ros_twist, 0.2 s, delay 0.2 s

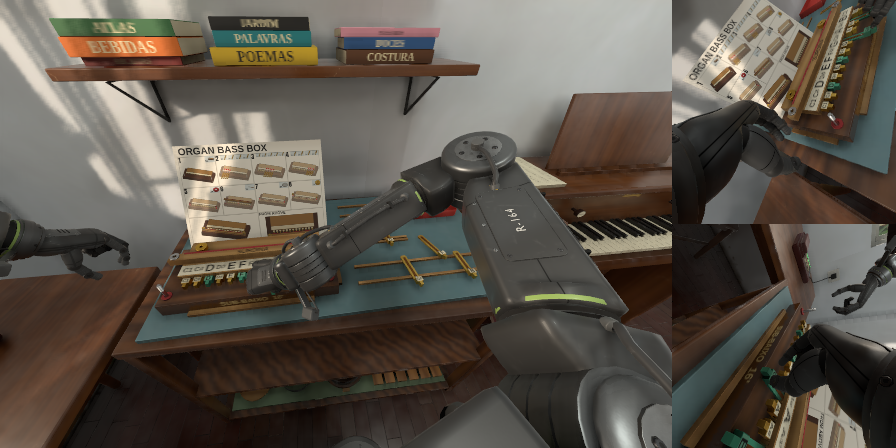R 460 -19 87, 48 -13 -87, 27 96 0, 8, tips 12 25 104, 13 54 105, 6 37 60, -8 33 53, -18 33 48. L 593 272 152, 0 0 -100, -60 80 0, 32, tips 12 -17 104, 20 -62 105, 5 -61 105, -8 -34 55, -18 -32 50. Base. Head -24 40. Camera 131 -34 520, 70 -31 -64, -41 -91 0

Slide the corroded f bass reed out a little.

right_twist: {linear: {x: 0.048, y: 0.060, z: -0.001}, angular: {x: 0.00, y: 0.00, z: 0.00}}
right_gripper: {position: 0.005}
right_thumb: {thumb_x: 0.002, thumb_y: 0.012, thumb_z: -0.003}
right_index: {index_x: 0.003, index_y: -0.010, index_z: -0.002}
right_middle: {middle_x: 0.000, middle_y: 0.000, middle_z: 0.000}
right_ring: {ring_x: 0.000, ring_y: 0.000, ring_z: 0.000}
right_little: {little_x: 0.000, little_y: 0.000, little_z: 0.000}
left_twist: {linear: {x: 0.000, y: 0.000, z: 0.000}, angular: {x: 0.00, y: 0.00, z: 0.00}}
left_gripper: {position: 0.032}
left_thumb: {thumb_x: 0.000, thumb_y: 0.000, thumb_z: 0.000}
left_index: {index_x: 0.000, index_y: 0.000, index_z: 0.000}
left_middle: {middle_x: 0.000, middle_y: 0.000, middle_z: 0.000}
left_ring: {ring_x: 0.000, ring_y: 0.000, ring_z: 0.000}
left_little: {little_x: 0.000, little_y: 0.000, little_z: 0.000}
cmd_vel: {linear: {x: 0.000, y: 0.000}, angular: {z: 0.00}}
head: {pan: 0.00, tilt: 0.00}
